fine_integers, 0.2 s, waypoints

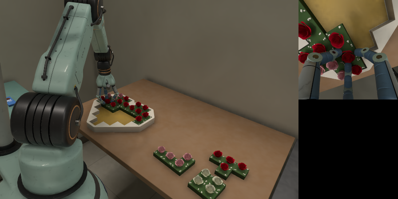R 416 361 872, 0 -3 -100, -50 86 -3, 33, tips 0 -25 147, 21 12 147, -21 12 146. Base. Camera -179 -437 1421, 67 57 -48, 66 -75 3
41604,36098,87165,8152,-30258,489,3300,0,-2489,14658,2133,1212,14654,-2112,1157,14637,0,0,0

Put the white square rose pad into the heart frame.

41596,36074,89838,8153,-30260,487,3387,0,-2486,14653,2090,1213,14648,-2103,1158,14632,-81,-6,4
